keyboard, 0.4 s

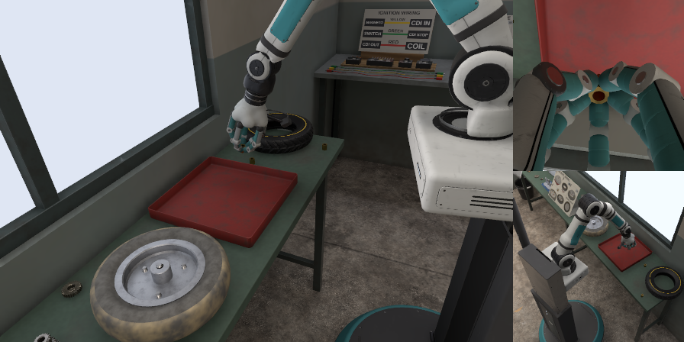R -65 462 926, -28 95 15, -90 -21 -38, 13, tips 0 -14 146, 14 -5 146, 9 11 146, -8 12 146, -14 -4 146. Base. Camera 611, -3 51 86, 100 6 0

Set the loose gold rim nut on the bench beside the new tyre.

> d41 f12 w82 k9 e29 l5 x12
